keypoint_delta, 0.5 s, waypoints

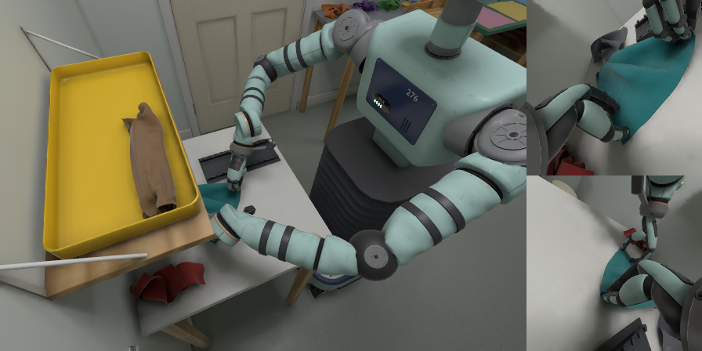R -59 685 460, 1 100 0, -43 0 -90, 0, tips 12 33 105, 14 44 106, 3 43 106. L -131 696 315, 0 100 0, 84 0 -54, 32, tips 12 -17 104, 18 -62 105, 3 -62 105. Base. Camera 709, 2 80 59, 100 -3 0

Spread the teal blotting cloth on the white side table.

R500500500t503522490i502486494m500492496 L500502500486499508514500490t501492500i500510500m500509500
